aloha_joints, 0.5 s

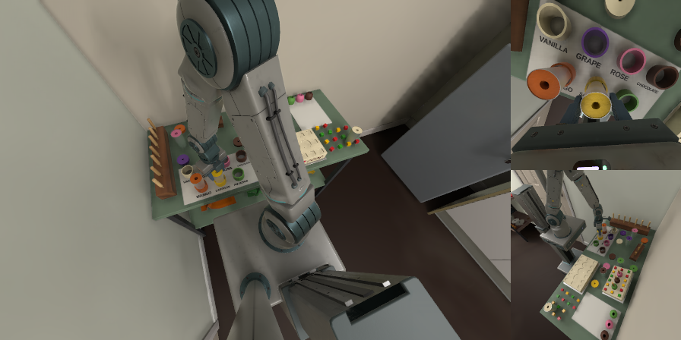R joints -22 22 7 137 -7 22 6, 359 161 92, -1 0 -100, 48 -88 0, 50. Torso joints 540. Base. Camera -14 128 733, 45 -17 -88, -35 -94 0
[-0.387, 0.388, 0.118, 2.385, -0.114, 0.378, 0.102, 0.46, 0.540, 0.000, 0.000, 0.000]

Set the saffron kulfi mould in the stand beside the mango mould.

[-0.389, 0.393, 0.117, 2.384, -0.116, 0.374, 0.104, 0.37, 0.540, 0.000, 0.000, 0.000]
